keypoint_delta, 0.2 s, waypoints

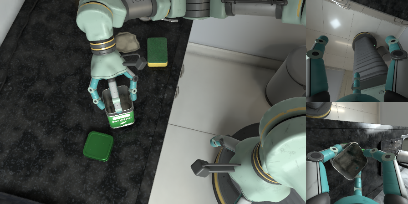R -98 743 319, 15 79 -60, -74 -31 -60, 65, tips 0 -50 147, 23 13 144, -37 26 146. L 154 546 88, 0 100 0, -51 0 86, 142, tips 0 82 147, 71 -41 147, -71 -41 147. Camera 880, -1 92 40, 100 1 0

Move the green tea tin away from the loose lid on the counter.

R537500480518495526574505514t500513499i500500499m510484497 L500500500500500500500500500
